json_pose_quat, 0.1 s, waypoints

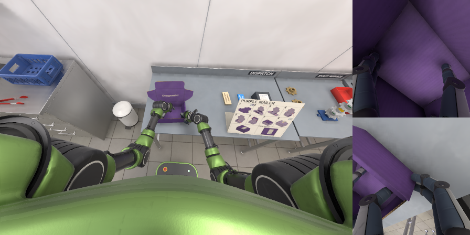R 509 -43 37, 19 16 -97, -62 -75 -25, 21, tips 0 -30 145, 12 8 145, -12 7 145. L 570 112 17, 7 9 -99, 70 -71 -1, 126, tips 0 75 146, 12 -74 147, -12 -74 147. Base. Camera 92 3 916, 44 3 -90, 7 -100 0
{"right": {"position": [0.509, -0.043, 0.037], "rotation": [0.110, -0.933, 0.338, -0.061], "gripper": 0.021, "thumb": [0.000, -0.030, 0.145], "index": [0.012, 0.008, 0.145], "middle": [-0.012, 0.007, 0.145]}, "left": {"position": [0.570, 0.112, 0.017], "rotation": [0.027, -0.924, -0.379, -0.051], "gripper": 0.126, "thumb": [0.000, 0.075, 0.146], "index": [0.012, -0.074, 0.147], "middle": [-0.012, -0.074, 0.147]}, "base": [0.000, 0.000, 0.000]}

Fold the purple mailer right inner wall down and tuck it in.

{"right": {"position": [0.511, -0.040, 0.032], "rotation": [0.016, -0.937, 0.332, -0.107], "gripper": 0.005, "thumb": [0.000, -0.018, 0.142], "index": [0.012, -0.002, 0.141], "middle": [-0.012, 0.000, 0.142]}, "left": {"position": [0.567, 0.112, 0.007], "rotation": [0.026, -0.924, -0.378, -0.049], "gripper": 0.117, "thumb": [0.000, 0.073, 0.147], "middle": [-0.012, -0.065, 0.150]}}
